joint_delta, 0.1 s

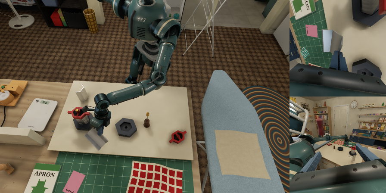R joints -4 77 55 119 -26 69 -43, 288 -261 515, 27 96 -12, 94 -24 24, 110. L joints 75 36 -66 54 -124 77 -52, 675 375 134, 37 17 -91, -85 -34 -40, 3. Torso joints 464. Base. Camera 716 764 980, -37 -40 -84, -76 65 2

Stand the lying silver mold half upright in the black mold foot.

R500500500500500500500500 L494498533478539496537497 B500500500
